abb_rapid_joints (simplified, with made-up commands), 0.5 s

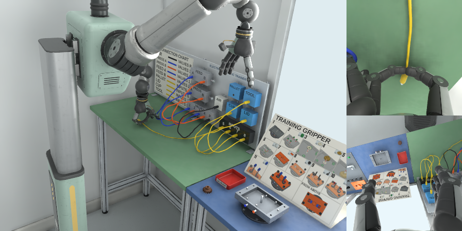R joints 151 44 -136 108 -81 39 50, 479 -312 1337, 0 0 -100, 0 100 0, 126, tips 0 -75 145, 23 74 147, 0 74 147, -23 74 147. L joints 72 55 -118 112 -54 -30 154, 375 307 872, 6 8 -100, -98 -21 -7, 0, tips 0 10 127, 23 -104 128, 0 -3 129, -23 -89 140. Torso joints 912. Base. Camera -313 -1207 1707, 46 78 -42, 88 -48 6
T_ROB_R: MoveAbsJ [150.9,43.6,-135.8,108.1,-80.5,38.6,50.4], v10, fine, tool0;
T_ROB_R: g_MoveTo 126.1;
T_ROB_R: Set_thumb [0.0,-75.3,145.1];
T_ROB_R: Set_index [23.0,73.7,146.7];
T_ROB_R: Set_middle [0.0,73.7,146.7];
T_ROB_R: Set_ring [-23.0,73.7,146.7];
T_ROB_L: MoveAbsJ [71.8,55.3,-117.5,111.6,-54.3,-29.9,153.5], v10, fine, tool0;
T_ROB_L: g_MoveTo 0.0;
T_ROB_L: Set_thumb [0.0,10.0,127.4];
T_ROB_L: Set_index [23.0,-104.2,127.7];
T_ROB_L: Set_middle [0.0,-2.6,128.6];
T_ROB_L: Set_ring [-23.0,-88.7,140.0];
Set_torso [911.5];
Set_base [0.0,0.0,0.0];

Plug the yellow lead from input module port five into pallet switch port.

T_ROB_R: Set_index [23.0,73.6,146.8];
T_ROB_R: Set_middle [0.0,73.6,146.8];
T_ROB_L: MoveAbsJ [73.8,56.6,-116.4,114.2,-57.9,-28.7,155.5], v50, fine, tool0;
T_ROB_L: Set_thumb [0.0,2.7,123.9];
T_ROB_L: Set_index [23.0,-88.1,140.1];
T_ROB_L: Set_middle [0.0,9.2,122.1];
T_ROB_L: Set_ring [-23.0,-83.6,143.0];
Set_base [0.2,0.0,0.0];
